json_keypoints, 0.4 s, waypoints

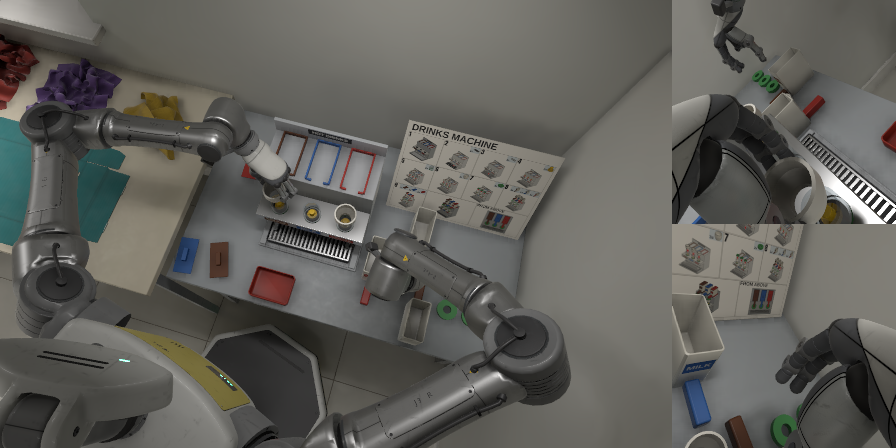R 564 -249 202, 0 -1 -100, 82 -58 0, 66, tips 12 10 134, 26 92 136, 7 92 136, -11 44 71. L 539 168 268, -1 1 -100, -3 100 1, 51, tips 13 -17 134, 26 -85 135, 7 -85 135, -11 -46 60. Base. Camera 258 -215 1271, 27 19 -94, 56 -83 0
{"right": {"points": [564.2, -248.2, 322.0, 528.9, -224.0, 201.9, 599.2, -273.6, 202.1], "thumb": [11.9, 9.9, 134.1], "index": [25.5, 92.0, 135.7], "middle": [6.6, 92.2, 135.7], "ring": [-10.7, 43.6, 71.1]}, "left": {"points": [539.8, 166.8, 387.8, 537.9, 203.1, 268.0, 540.1, 132.0, 267.6], "thumb": [13.1, -17.3, 133.9], "index": [25.8, -84.5, 135.3], "middle": [6.9, -84.8, 135.0], "ring": [-11.1, -46.4, 60.4]}, "base": [0.0, 0.0, 0.000]}

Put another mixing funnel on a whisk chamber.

{"right": {"points": [563.8, -247.3, 322.5, 528.3, -222.9, 202.4, 599.2, -273.0, 202.6], "thumb": [11.7, 9.7, 134.1], "index": [25.5, 92.2, 135.7], "middle": [6.6, 92.9, 135.7], "ring": [-10.7, 43.5, 70.5]}, "left": {"points": [539.1, 165.1, 371.9, 538.1, 193.7, 252.0, 540.2, 137.3, 251.9], "thumb": [13.1, -32.3, 131.9], "index": [25.4, -77.4, 134.5], "middle": [6.8, -78.0, 133.5], "ring": [-11.1, -45.8, 60.6]}, "base": [0.0, -0.2, -0.001]}
